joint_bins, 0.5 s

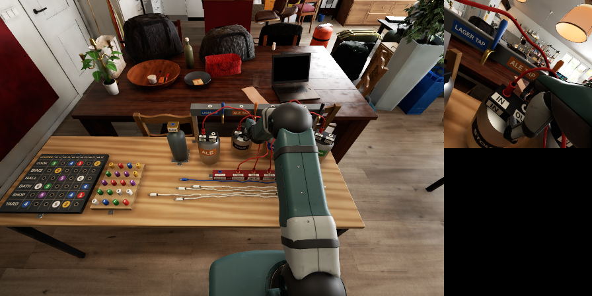R joints -1 58 88 -21 13, 771 36 198, 31 14 -94, 94 -16 29, 29, tips 17 19 110, 16 81 109, 7 45 63. Torso joints 801. Base. Camera 19 172 949, 65 -1 -76, -1 -100 0

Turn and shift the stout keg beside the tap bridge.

128 130 109 174 128 37 128 128 128 128 128 128 128 128 128 128 128 128 128
